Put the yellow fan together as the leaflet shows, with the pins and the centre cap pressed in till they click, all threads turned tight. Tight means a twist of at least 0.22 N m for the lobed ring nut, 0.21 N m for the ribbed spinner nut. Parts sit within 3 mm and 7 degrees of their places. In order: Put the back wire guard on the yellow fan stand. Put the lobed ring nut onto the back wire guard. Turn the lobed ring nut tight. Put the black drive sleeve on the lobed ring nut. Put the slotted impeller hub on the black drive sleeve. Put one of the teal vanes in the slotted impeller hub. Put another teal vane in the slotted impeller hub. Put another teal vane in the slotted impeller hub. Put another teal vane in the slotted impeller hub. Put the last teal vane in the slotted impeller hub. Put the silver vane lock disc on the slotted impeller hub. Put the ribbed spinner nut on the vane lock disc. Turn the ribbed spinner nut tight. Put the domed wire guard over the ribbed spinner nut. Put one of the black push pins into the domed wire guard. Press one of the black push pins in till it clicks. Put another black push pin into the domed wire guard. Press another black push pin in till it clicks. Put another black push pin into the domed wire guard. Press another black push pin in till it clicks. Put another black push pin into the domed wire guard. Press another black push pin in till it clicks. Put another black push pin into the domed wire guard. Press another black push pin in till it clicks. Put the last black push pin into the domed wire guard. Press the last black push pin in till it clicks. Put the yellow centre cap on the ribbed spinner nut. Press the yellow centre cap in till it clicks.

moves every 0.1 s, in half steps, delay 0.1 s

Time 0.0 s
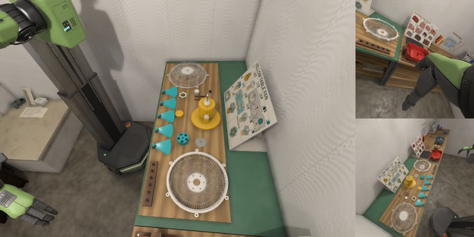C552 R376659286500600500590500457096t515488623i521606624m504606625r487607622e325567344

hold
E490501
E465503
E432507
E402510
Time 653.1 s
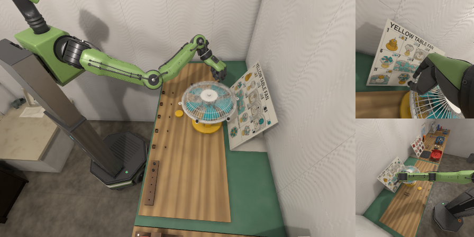C552 R544669446510599490583486447006t515534623i515566626m507544565r490542558e460648424

R488498506494488485500t500498501m500500505r500500505
R489502504494488485500t500498501
R489504504495488486500m499500502r500500502
R492504504496492492500m499500502
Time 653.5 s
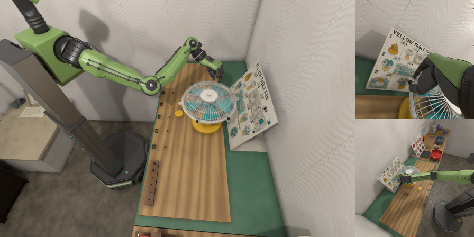C552 R542668447522597487585474454010t515530624i515565626m507544571r490540565e457651416

hold
Rm500500502
hold
hold
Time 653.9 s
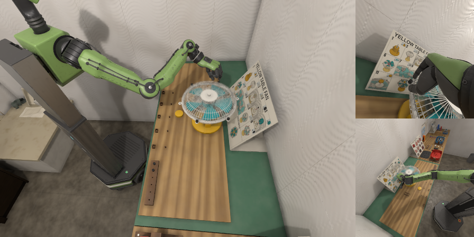C552 R541669447528595486585469458011t515529625i515565626m506544573r490540566e456652414

hold
R497504500501502498500
R494508501
R496512499
R498512499500500500500
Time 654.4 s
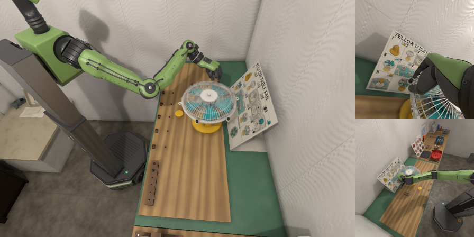C552 R541670448528595486585469458011t515529625i515565626m506543574r490540566e456652413

R499514502
R496516502
R496516502500498500500
R497522500
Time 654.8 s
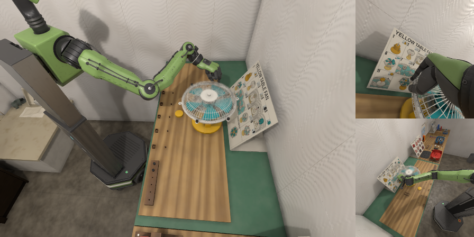C552 R540672448528595487585469458011t515529625i515566626m506543574r490540566e455653412

R499528502i500496499
R500532500499500504500
R501534498i500493499
R504536498498500506500i500490498
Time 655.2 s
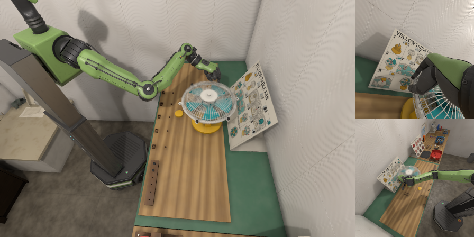C552 R539672448530595488585467459014t515529625i515571626m506544574r490540566e454654411

Ri501489498
Ri501487498
R507526498i501486498
R508518496501504508500i501485497
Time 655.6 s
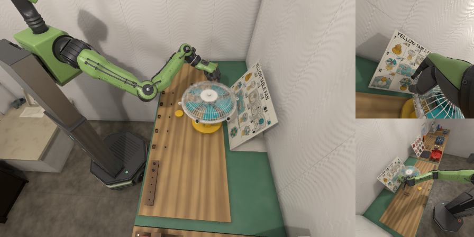C552 R539673448531594487585466460014t515529625i514571626m506544574r490540566e454654410

R508510496501506508500i502485497
R507504498i502486497
R504496501
R502488501500502503500
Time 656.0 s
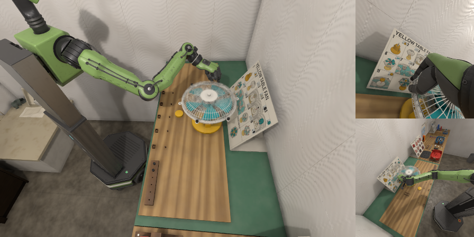C552 R540672447529595487585468458010t515529625i515563625m506543574r490540566e455653412

R499480502i500496499
R499476502500502500500i499507502
R499484502i498509502
Ri499509502
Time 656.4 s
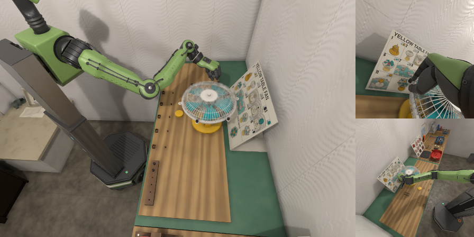C552 R540669447528595486585469457006t515529625i517555623m506543574r490540566e456652413

hold
hold
hold
hold
R498496499
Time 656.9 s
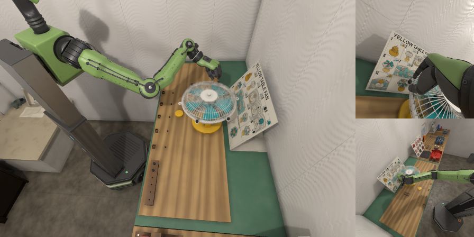C552 R540668448528595486585469457010t515529625i515564626m506544574r490540566e456652413

R498488499e500486500
R500474500e500472503
R500460500e500462503
R499450502e502458504
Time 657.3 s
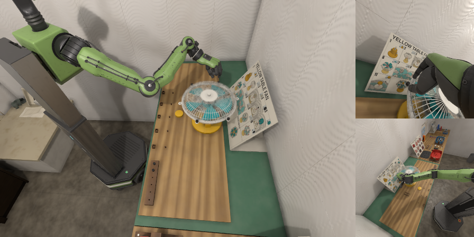C552 R540664448528595486585469457010t515529625i515564626m506544574r490540566e456649413

R499450502e503456502
R498456499e502458501
R498460499e500460500
R500460500e500460503
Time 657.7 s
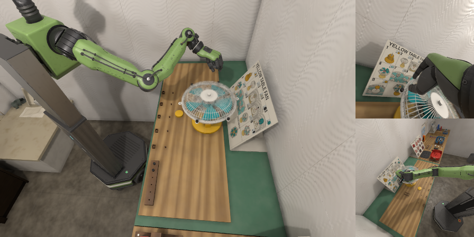C552 R540655448528595486585469457010t515529625i515564626m506544574r490540566e456640414

R500462500e500460503
R500462500e499460502
R500462500e499460502
R497458500e500460503
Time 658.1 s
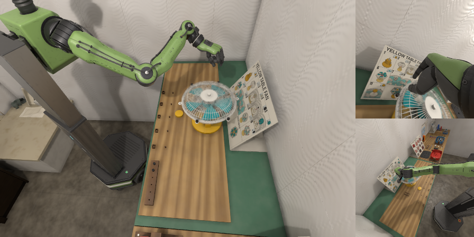C552 R540645448528595486585469457010t515529625i515564626m506544574r490540566e456631414

R497460500e499460502
R500460500e500458500
R500460500e499458502
R500464500e499460502
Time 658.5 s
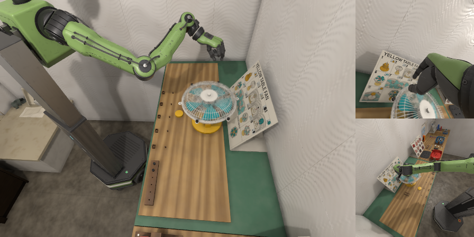C552 R540636448528595486585469457010t515529625i515564626m506544574r490540566e456622413

R500474500e497466500
R498488499
hold
hold
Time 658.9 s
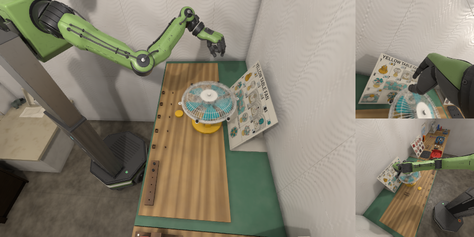C552 R540632448528595486585469457010t515529625i515564626m506544574r490540566e456616413

hold
hold
R499498502 B500500499
B500500490
B500500474
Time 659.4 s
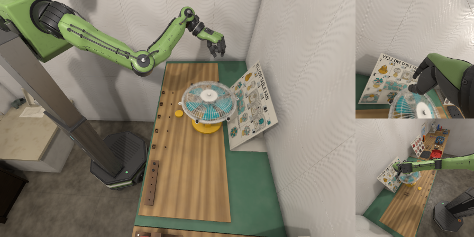C552 R540632448528595486585469457010t515529625i515564626m506544574r490540566e456616413

R501500496 B501500455
R502500494500502500500 B500500444
B500500442
B500500450
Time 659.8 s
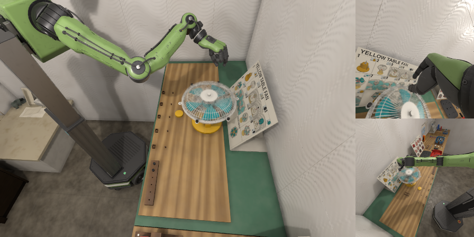C552 R540632424526595483579469447010t515529625i515564626m506544574r490540566e452616400

B500500464
B499500484
R499500506500500500500
hold
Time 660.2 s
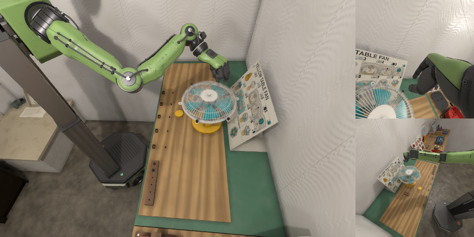C552 R537632402524595481573469439010t515529625i515564626m506544574r490540566e448616388

R499498502
R498498499
hold
hold
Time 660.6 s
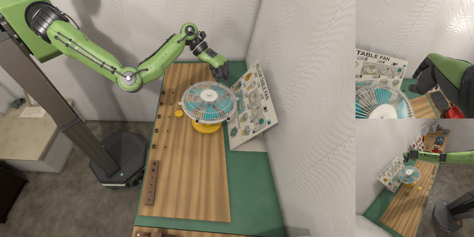C552 R537632403524595481573469439010t515529625i515564626m506544574r490540566e448616388

hold
R499510493496496500500
R498522484488490501500
R497536472482486501500
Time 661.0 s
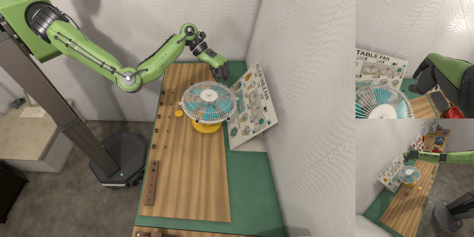C552 R537632403524595480573469439010t515529625i515564626m506544574r490540566e447616387

R497546463478482501500
R495552458475478502500
R495554458474476504500
R493554457474474504500
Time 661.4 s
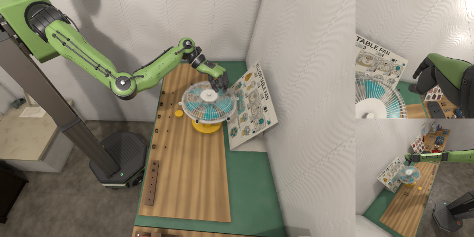C552 R537640396526592470579462453010t515529625i515564626m506544574r490540566e442616379

R493552457476474505500
R491552457477474507500
R489552456479474508500
R488552458481474509500
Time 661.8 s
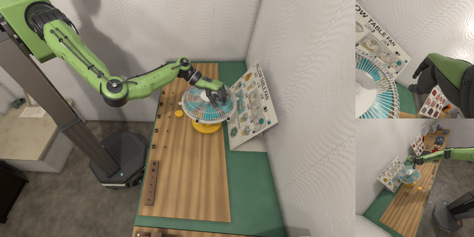C552 R535653385530585458588458479010t515529625i515564626m506544574r490540566e437612369

R486552459482474512500
R483554460484472512500
R481552459485470515500
R479552458486472516500
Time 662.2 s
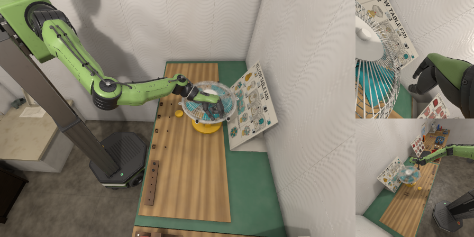C552 R532664375533581452593464503010t515529625i515564626m506544574r490540566e433607362

R477552459488472517500
R471550461492472518500
R467550461494470519500
R463550466495472520500
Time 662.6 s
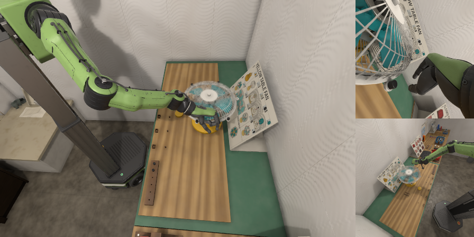C552 R528675366534581452594477526010t515529625i515564626m506544574r490540566e432601357

R459548469497472521500
R456546471502472521500
R451546472504472521500
R445544471505472522500
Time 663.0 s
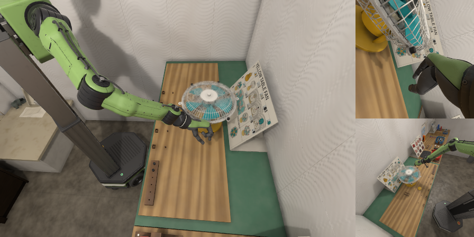C552 R521684360531584456589490544010t515529625i515564626m506544574r490540566e430598355

R439542470510474522500
R432540472513476521500
R423538470514476522500
R418532468517478521500
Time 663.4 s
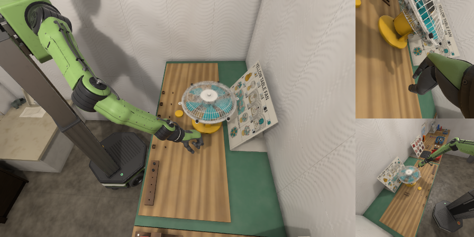C552 R507695353524592468578501563010t515529625i515564626m506544574r490540566e426598353

R410528466520480520500
R405526467523482517500
R399522466524484515500
R398520468526488511500
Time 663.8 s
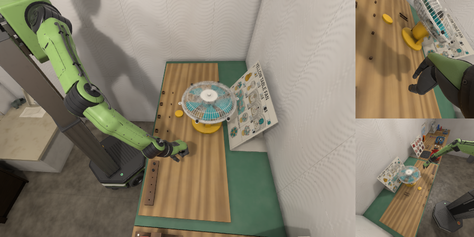C552 R488702347515598485567501574010t515529625i515564626m506544574r490540566e420601350

R398516470525492509500
R403516472521496507500
R410514475517498506500
R433512483514500502500
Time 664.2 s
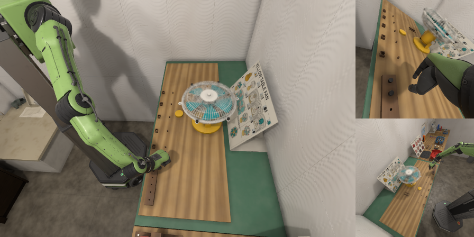C552 R466706340509600503562492578010t515529625i515564626m506544574r490540566e410608348

R456508491
R479504497504500502500
hold
hold
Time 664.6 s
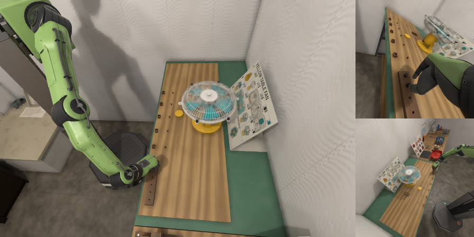C552 R456708338508599509563488577010t515529625i515564626m506544574r490540566e405612347

hold
hold
hold
R500510500500506500500
R500518500500512500500
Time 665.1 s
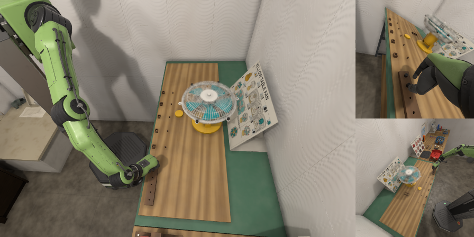C552 R456708338508599509563488577010t515529625i515564626m506544574r490540566e405612347

R497524501500514500500
R499526502500514500500
R499524502500514500500
R500516500500510500500
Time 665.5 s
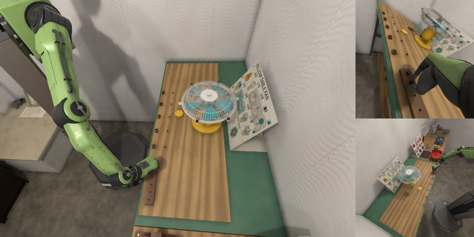C552 R455713338509599509571488570010t515529625i515564626m506544574r490540566e403615349

R500508500500506500500
R499506502t500499500
Rt500498500
hold
Rt500503500i500495500
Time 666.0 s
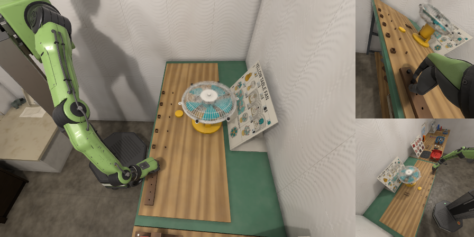C552 R455714338509599508573488567009t515530624i515564626m506544574r490540566e403617349

hold
Ri500494500
Rt500504500i501494500
Rt500504500i500499499
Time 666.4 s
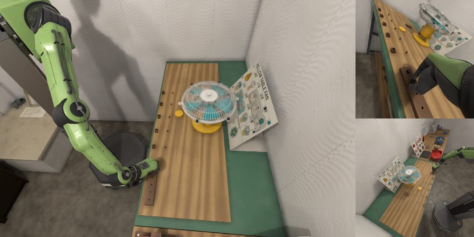C552 R455714337508599508574488567006t515531624i515560626m506544574r490540566e402617349

Rt500505500
Rt500504500i500500499
Rt500501499i501495499
Rt501506498i502488497m500500498r500500498
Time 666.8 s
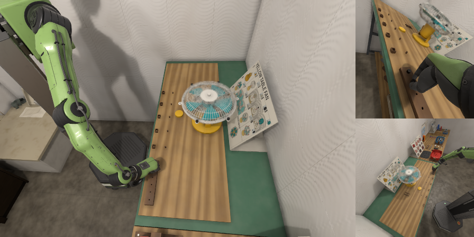C552 R455715338509599508573488567001t515536624i516561626m506544574r490540566e403617349

Rt501512496i503482494m500500497r500500497
Rt502515495i503482493m500500497
Rm500500497r500500497
Rm500500497r500500497
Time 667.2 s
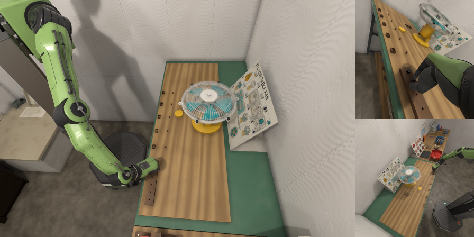C552 R456715338509599508573488567000t515535624i516557625m506544571r490540563e403617349

R500496500500494500500t502515495m500500497
R500486500500490500500m500500497r500500497
R500478500500484500500
R500472500500482500500m500500497r500501497
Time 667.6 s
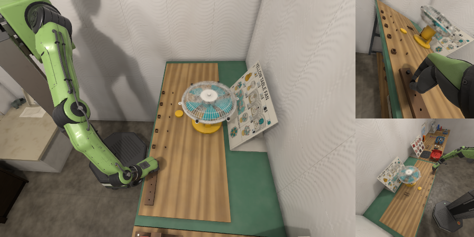C552 R456713338508599508570488570000t515535624i516557625m506544568r490540560e403616349

R499474502500484500500
R499480502500488500500
Rm500500497r500501499
R500496500
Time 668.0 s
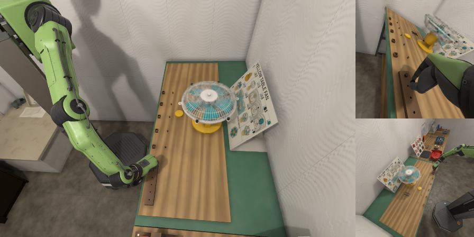C552 R456708338508599509562488577000t515535624i516557625m506544565r490541557e405612347

hold
Rm500501499r500501499
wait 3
R499500502
hold
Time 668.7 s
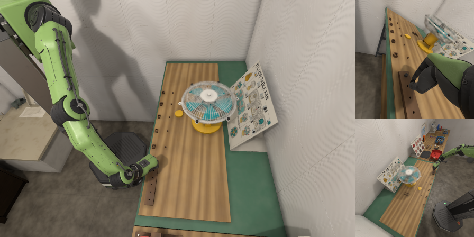C552 R456708338507599509562488577001t515535624i516557625m506545563r490543556e405612347

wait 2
R508490512503494499500
R515480524504486500500
R528468541505478498500
R535458555507470499500
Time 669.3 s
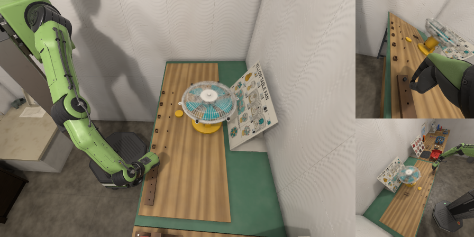C552 R458705341507599512557486581001t515535624i516557625m506545563r490543556e407610347

R539452564507466499500
R540450566507464499500
R540448568505464498500t503516495i502484494
R540448568504464500500
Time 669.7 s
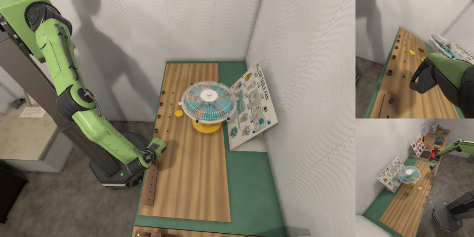C552 R466695355505598518535482592001t515535624i516557625m506545563r490543556e415602347

R538448567503464499500
R538450567501464498500
R538450567501464498500
R535450568499464497500
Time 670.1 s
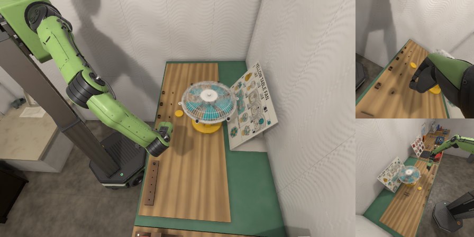C552 R474685369500598520509480598001t516536624i516558625m506545563r490543556e427592351

R535452568497464497500
R535452568496464498500
R535452568495464498500
R532456565493466497500
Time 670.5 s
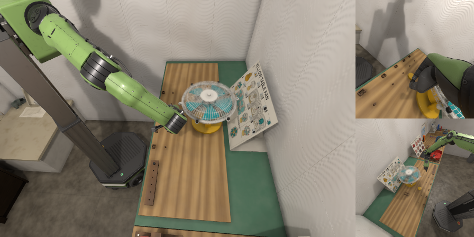C552 R481676382497598518485482597001t516536624i516558625m506545563r490543556e440583360

R529462559492468499500
R525466553492470499500
R518476539494478499500
R513484525496486498500
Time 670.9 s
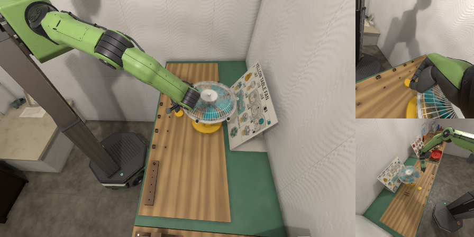C552 R488667396495599510460489591001t516536624i516558625m506545563r490543556e450574372

R506492511498492499500
R501498503
hold
hold
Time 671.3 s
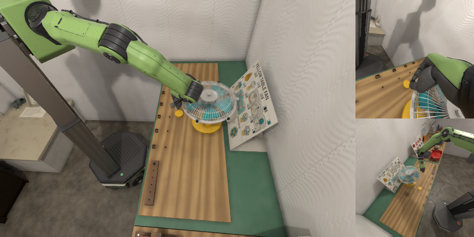C552 R489665398496600508455491589001t516536624i516558625m506545563r490543556e453572376

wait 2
R499496502
R500482500e500484500
R500470500t501515494e500468500
R497466501e500462500
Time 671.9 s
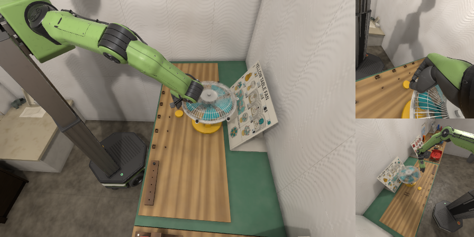C552 R489664398495600508456490589001t516536624i516558625m506545563r490543556e453571376

R497476501e500474500
Re500488500
hold
hold
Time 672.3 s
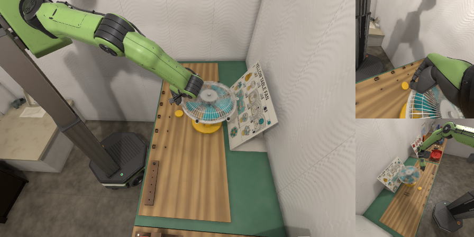C552 R489659398496600508456491589001t515536624i516558625m506545563r490543556e453566376

hold
hold
B500500503
B500500514
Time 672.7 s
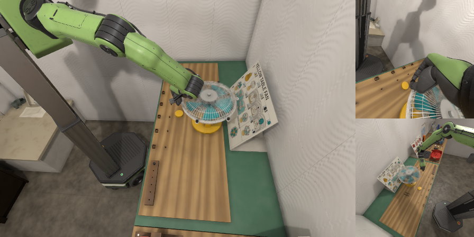C552 R489659398495600508456491589001t515536624i516558625m506545563r490543556e453566376

B500500528
R500500504 B500500534
B500500525
hold
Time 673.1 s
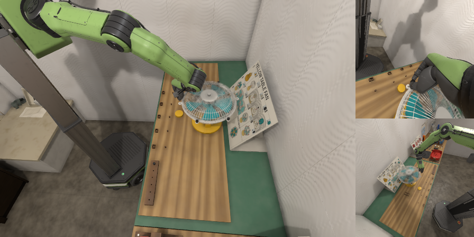C552 R491659408495600508450490586001t515536624i516558625m506545563r490543556e456566383

R498498495
hold
hold
hold
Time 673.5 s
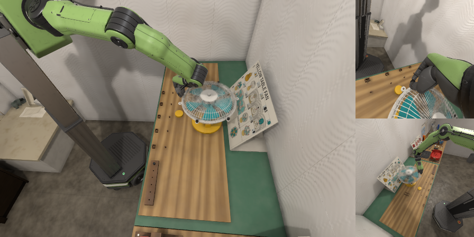C552 R491659410495600508448490585001t515536624i516558625m506545563r490543556e457566386

R500500504
hold
hold
hold
